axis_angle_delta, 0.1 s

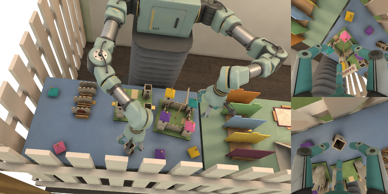R 638 -117 140, 8 -9 -99, -75 -67 0, 59, tips 0 -38 146, 33 18 146, -32 18 146. L 505 199 287, 0 0 -100, 92 -39 0, 68, tips 0 42 147, 36 -21 147, -36 -21 147. Base. Camera 952 -149 1129, -49 8 -87, -4 99 11

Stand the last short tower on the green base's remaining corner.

right position: 0.4 -0.1 -1.7; rotation: -0.20 -0.24 0.95 1.4; gripper: 5.9; thumb: 0.0 0.0 0.0; index: 0.0 0.0 0.0; middle: 0.0 0.0 0.0
left position: 0.0 0.0 0.0; rotation: 1.00 0.03 0.03 0.1; gripper: 6.9; thumb: 0.0 0.0 -0.1; index: 0.1 0.0 0.0; middle: -0.1 0.0 0.0
base: 0.0 0.0 0.0
